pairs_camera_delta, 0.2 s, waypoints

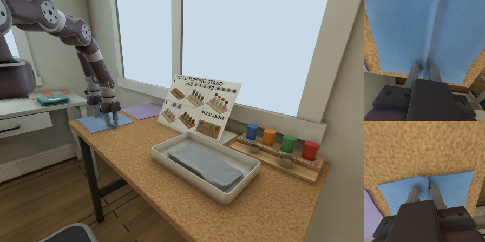R -381 15 967, -2 93 37, -70 24 -67, 32. L -513 -38 1095, -1 93 37, -70 25 -67, 29. Base. Camera 393, 2 -93 -37

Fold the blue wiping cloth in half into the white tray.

R: position x=+0 y=+3 z=+0 rotation rx=+0.0 ry=+0.0 rz=-0.1 grip=-3 | L: position x=+0 y=+2 z=+1 grip=-2 | base forward=+0 left=+0 turn_left=+0.0
